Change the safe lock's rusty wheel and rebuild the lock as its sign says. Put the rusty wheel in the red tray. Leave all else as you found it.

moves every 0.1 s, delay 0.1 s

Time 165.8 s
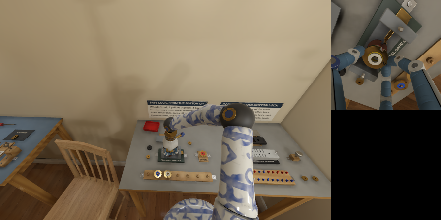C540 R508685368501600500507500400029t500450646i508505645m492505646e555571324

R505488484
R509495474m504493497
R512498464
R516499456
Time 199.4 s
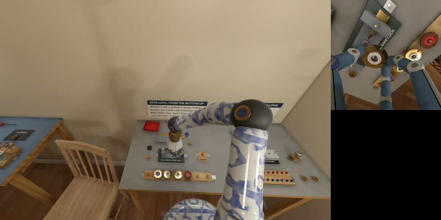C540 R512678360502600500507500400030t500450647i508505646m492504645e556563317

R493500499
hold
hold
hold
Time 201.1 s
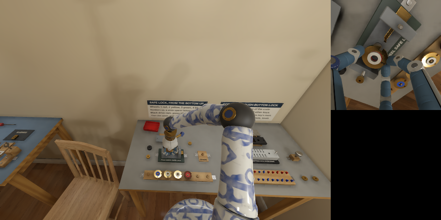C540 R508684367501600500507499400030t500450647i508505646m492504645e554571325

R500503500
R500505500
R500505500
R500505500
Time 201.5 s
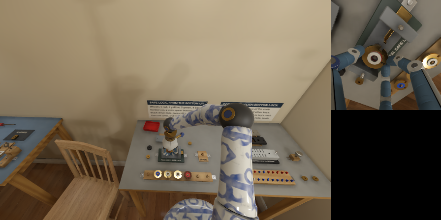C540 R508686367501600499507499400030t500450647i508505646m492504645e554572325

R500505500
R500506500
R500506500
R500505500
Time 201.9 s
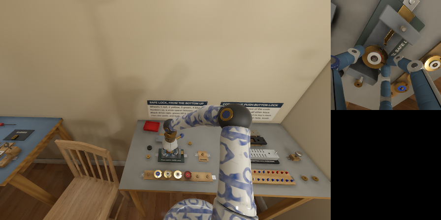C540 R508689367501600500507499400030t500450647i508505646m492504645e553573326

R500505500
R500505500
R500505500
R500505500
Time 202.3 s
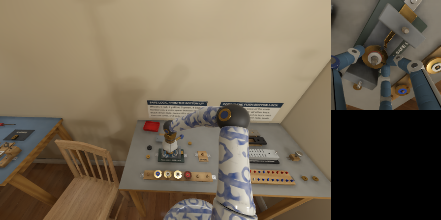C540 R508691367501600499507499400030t500450647i508505646m492504645e553575327

R500505500
R500505500
R500506500
R500506499
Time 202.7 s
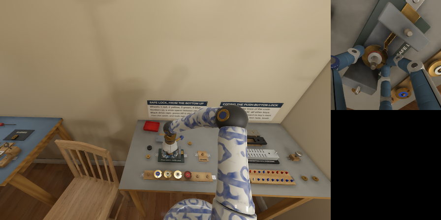C540 R508693368501600500507500400030t500450647i508505646m492504645e552576328

R500505499
R500504500
hold
R500499500
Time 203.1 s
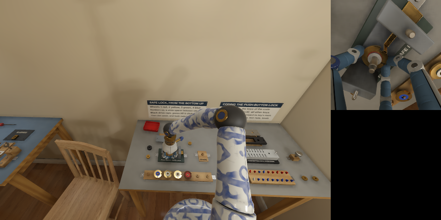C540 R507695368501600500507500400030t500450647i508504645m492504645e552577329

hold
hold
hold
hold
hold
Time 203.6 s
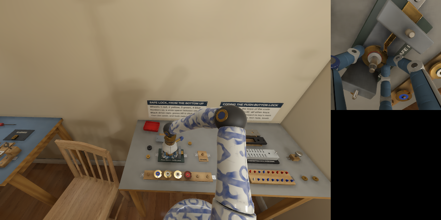C540 R507695367501600500507500400030t500450647i508504646m492504645e552577329

R501500500t500492500i503501500m497501500
hold
Rt500491500m498502500
Rt500494500i502502500m498502500
Rt500499500i502502500m498502500
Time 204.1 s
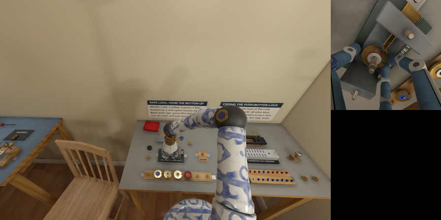C540 R508695367501600500507500400039t500441647i510505646m489505645e552577329

R500500500t500502500i502502500m498502500
Ri503501500m497502500
Ri503502500m496502501
Ri504502501m496502501
Ri504502501m496503501
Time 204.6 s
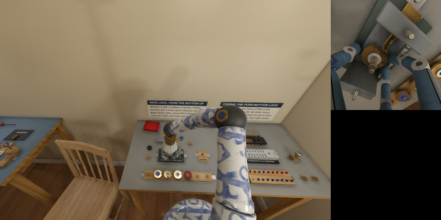C540 R508695367501600500507500400043t500442647i513508645m486508645e552577329

Ri504502501m496503501
Ri504502501m495503502
R500499500i504503501
R500494500i505503501m499500500
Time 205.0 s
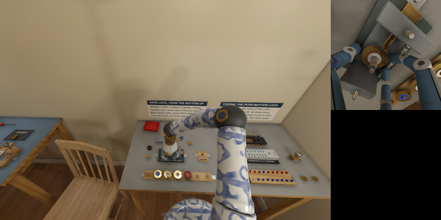C540 R508695367501600500507500400050t500442647i517509646m482511647e552577329

R500491500i503502501m501499500
Ri500499500m502499499
R500498500i498499500
hold
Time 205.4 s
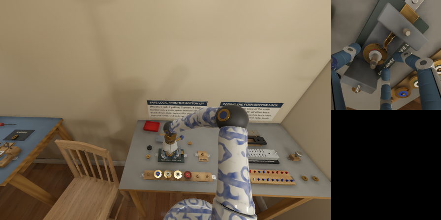C540 R508692368501600500507500400053t500442647i520512647m481511647e552576328

R500496500
R500490500
R500479500
R500469500
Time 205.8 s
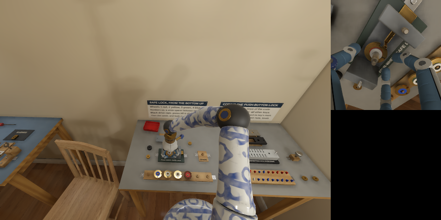C540 R508689368501600500507500400051t500442647i519511647m482511646e553574327

R501469497
R503477493
R506487484
R509494472
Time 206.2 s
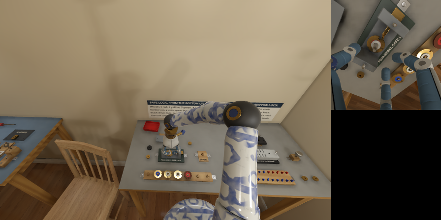C540 R508678366501600500507500400051t500442647i519511647m482511646e555567322

R514498462
R516500455
R515501456
R513502461
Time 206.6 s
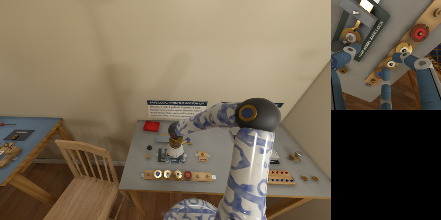C540 R514678349501600500507500400051t500442647i519511647m482511646e557559313

R511506469
R509510476
R507517483
R504522488
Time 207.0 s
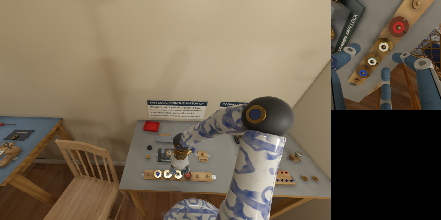C540 R518681336501600500507500400051t500442647i519511647m482511646e557553306

R502522493
R501518496
R500511499
R500504500
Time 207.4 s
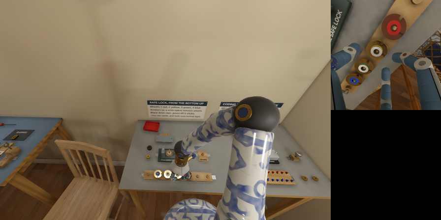C540 R519689333501600499507499400051t500442647i519511647m482511646e554556311

hold
hold
R500503500
R500508501
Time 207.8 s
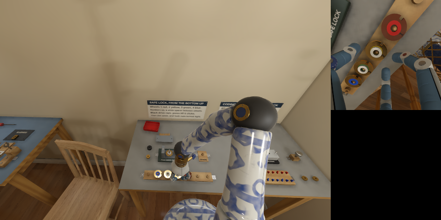C540 R519690334501600500507500400051t500442647i519511647m482511646e554557312

R500512501
R500514501
R500512500501500499500
R500508500
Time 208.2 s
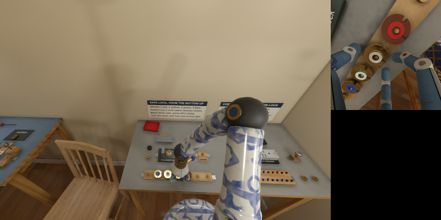C540 R519695334501600500507499400051t500442647i519511647m482511646e552560316

hold
hold
hold
Rt500507500i495497500m504498500
hold
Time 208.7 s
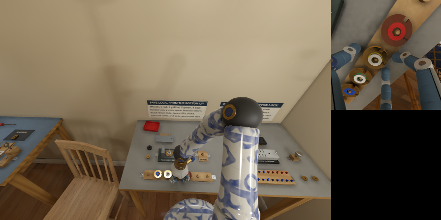C540 R519696334502600500507500400051t500442647i519511647m482511646e550561317

Ri495497500m504498500
Rt500505500i495497500m504497500
Rt500505500i495497500m504497500
Rt500505500i495497500m504497500
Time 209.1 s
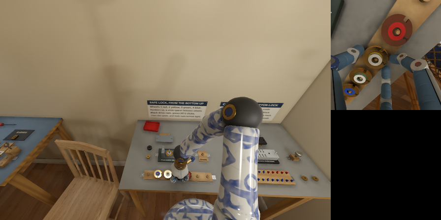C540 R519696334502600500507500400039t500449647i513508647m486508647e550561317

Rt500499500i499499499m505497500
Rt500503500i495496497m504498498
Rt500508499i491494494m507496495
Rt500512498i489493493m509494493
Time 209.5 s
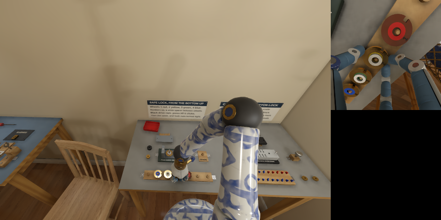C540 R519696334502600500507500400034t500450647i511507647m489506647e550561317

Rt500512498i491493494m507495495
Ri494493496
Rt500510499m505494497
Ri495492496
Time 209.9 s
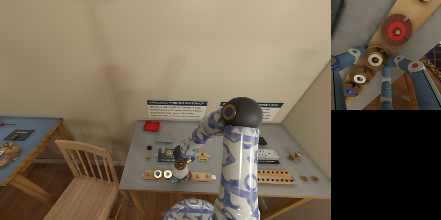C540 R519696334502600500507500400030t500451647i507506645m492506645e550561317

hold
R500498500
R500496500i495491496m504493496
R500490500
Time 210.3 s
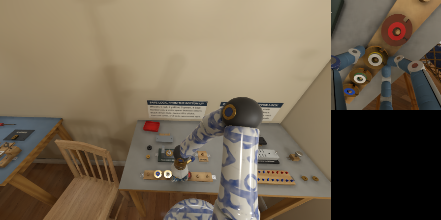C540 R519696334502600500507500400030t500451647i507506645m492506645e550561317

R500482500
R500476501
R500472502i496492496m503494497
R498473505
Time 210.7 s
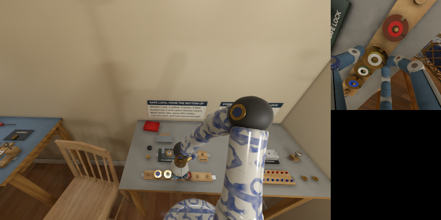C540 R519691334502600501507500400030t500450647i508505646m491505645e553557312

R496476509499500501500
R493483514
R491488520i497492497
R488492525
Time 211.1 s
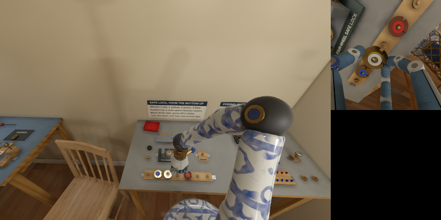C540 R517679338501600500507500400030t500450647i507505645m491505645e556553306

R485496531
R484499534
R485500534i497492497m502494498
R487500528
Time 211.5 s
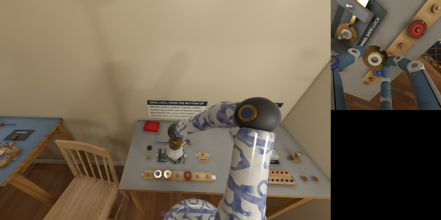C540 R512677350501600499507499400030t500450647i508505646m491505645e556558313

R491500518
R495500510
hold
hold
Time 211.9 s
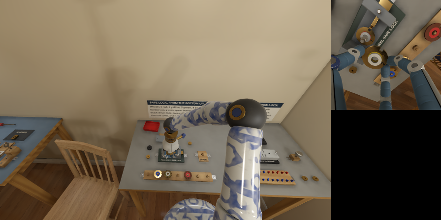C540 R508678359501600499507499400031t500450647i508505646m490505645e554563318

hold
R500500503
R500501508
R501504514
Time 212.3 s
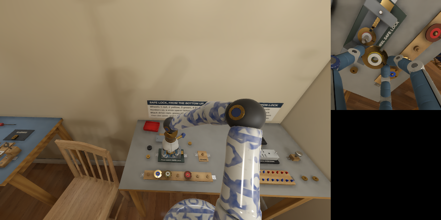C540 R508678360501600500507500400031t500450647i508505646m490505645e554563319

R500506518
R500510516
R500513511501500500500
R500512505
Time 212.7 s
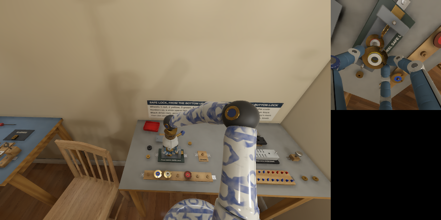C540 R508680366501600499507499400031t500450647i508505646m490505645e554568322

R500508502
R500505500
hold
hold
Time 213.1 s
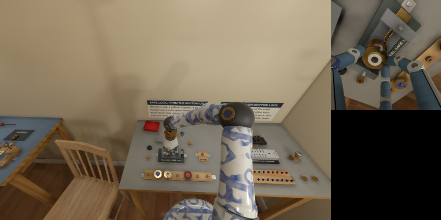C540 R508685368501600500507500400031t500450647i508505646m490505645e553570325

hold
R500501500
R500503500e504504502
R500505500e503505503
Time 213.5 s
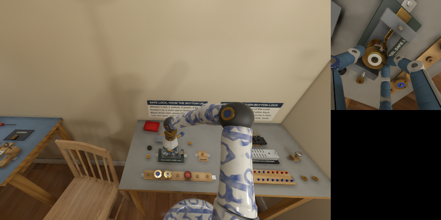C540 R508685368501600500507500400031t500450647i508505646m490505645e553571325

R501505500
R500506500
R500506500
R500505500
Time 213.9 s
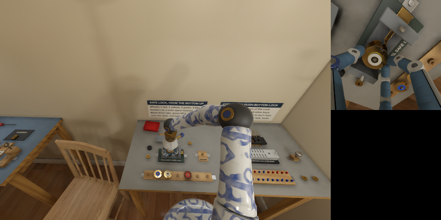C540 R508687368501600500507500400031t500450647i508505646m490505645e553572326

R500505500
R500505500
R500505500
R500506500
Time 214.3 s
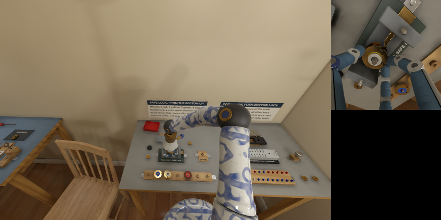C540 R508690368501600500507500400031t500450647i508505646m490505645e553574327

R500506500
R500506500
R500505500
R500504500
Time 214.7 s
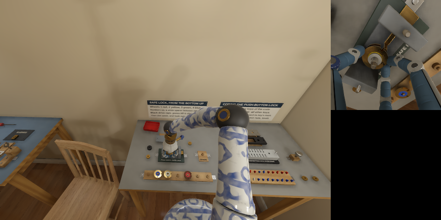C540 R508693368501600500507500400031t500450647i508505646m490505645e552575328

hold
R500499500
hold
R500500500
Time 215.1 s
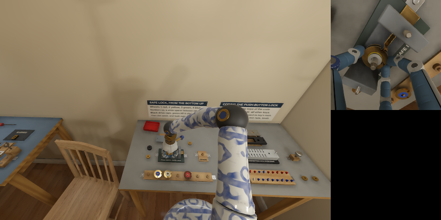C540 R508693368501600500507500400031t500450647i508505646m490505645e552576328

hold
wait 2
Rt500492500i503501500m497501500
hold
Rt500491500m497501500
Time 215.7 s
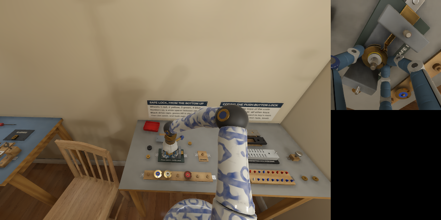C540 R508693368501600500507500400034t500447647i509506646m489505645e552576328

R500500500t500494500i503501500m497502500
Rt500499500i503502500
Rt500501500m498502500
Rt500502500i502502500m497502500
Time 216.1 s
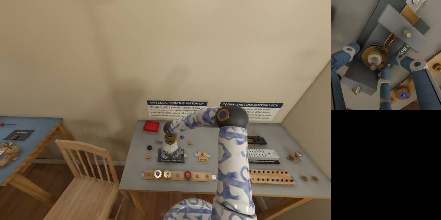C540 R508693368501600500507500400043t500440647i512507646m486507645e552576328

Ri503502500m496503501
Ri504502500
Ri504502501
Ri503501501
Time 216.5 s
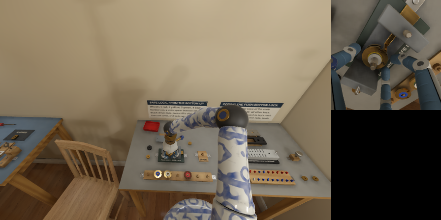C540 R508693368501600500507500400048t500442647i515509646m483510646e552576328

Ri502501501
R500499500
R500494500
R500487500
R500476500
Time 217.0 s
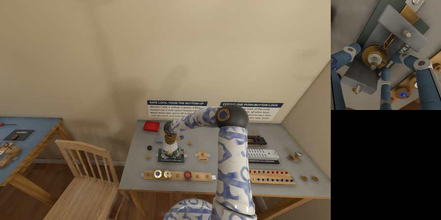C540 R508692368501600500507500400050t500442647i518510647m482510646e552575328

R501469499
R500470497
R500477492
R499487483
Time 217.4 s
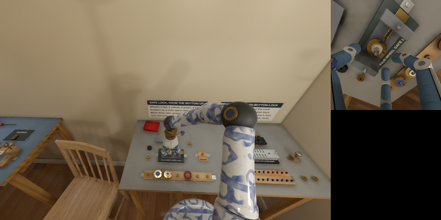C540 R508682368501600501507501400050t500442647i518510647m482510646e554569323

R497495472
R496499461
R496500454
R497501456
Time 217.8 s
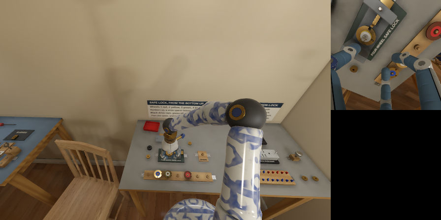C540 R507677356501600501507501400050t500442647i518510647m482510646e553561317

R497503461
R497507469
R498512476
R499519483
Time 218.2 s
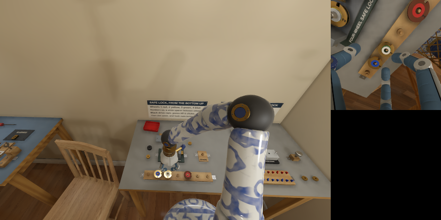C540 R505679340501600501507501400050t500442647i518510647m482510646e550555311

R499523489499500500500
R499521494
R500516498
R501509499
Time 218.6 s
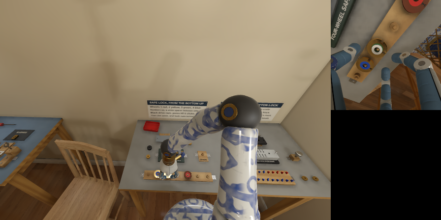C540 R505687334501600500507500400050t500442647i518510647m482510646e546558315

hold
hold
hold
hold
R500503501
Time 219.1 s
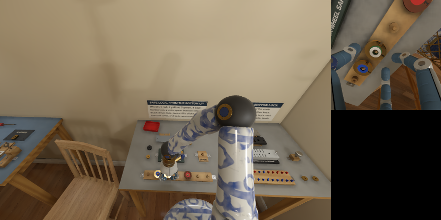C540 R505690334501600500507500400050t500442647i518510647m482510646e545559316

R500507502
R499512502
R499514501500501500500
R500512501
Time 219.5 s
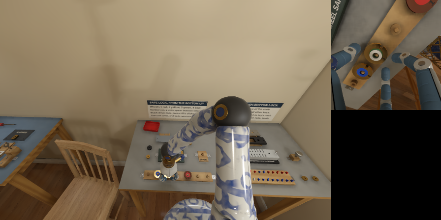C540 R505693335501600500507500400050t500442647i518510647m482510646e543561318

R500507500
R500503500
hold
hold
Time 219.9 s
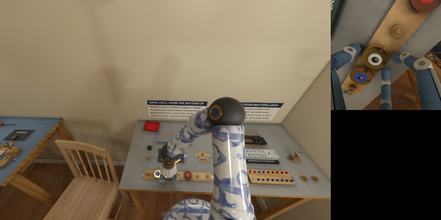C540 R505696335501600500506500400050t500442647i518510647m482510646e542563320

hold
Rt500507500i496497500m503498501
hold
Ri495497500m504498500
Rt500505500i495497500m505497500
Rt500505500i495497500m505497500
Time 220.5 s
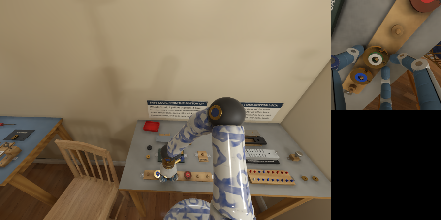C540 R505696335501600500506500400042t500448647i515508647m484509647e541563320

Rt500505500i495497500m505498500
Rt500499499i500500499
Rt500504499i495496497m505497497
Rt500508499i491494494m508495495
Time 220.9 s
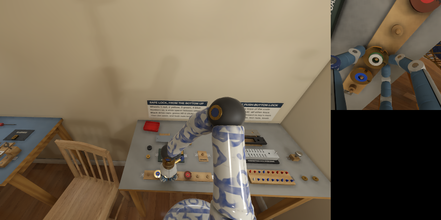C540 R505696335501600500506500400035t500450647i511507648m489507648e542563320

Rt500512499i489493493m510493493
Ri491493494m508494495
Ri494493496m506494496
Rt500510499
